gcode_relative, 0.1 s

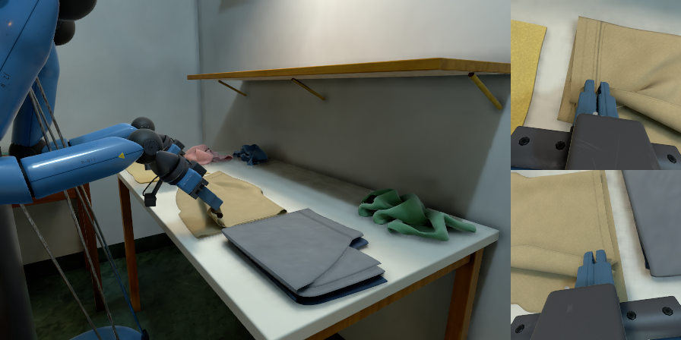R 358 -201 69, 71 1 -70, 0 -100 0, 3. L 454 194 58, 71 -1 -71, -1 -100 0, 6. Base. Camera 27 -905 350, 52 82 -25, 84 -54 0

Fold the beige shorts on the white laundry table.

T1 G91 G1 X-3.9 Y-0.1 Z-6.7 A0.0 B0.0 C0.0 S1.1
T2 G91 G1 X-1.3 Y0.2 Z-3.9 A0.0 B-0.4 C0.1 S6.6
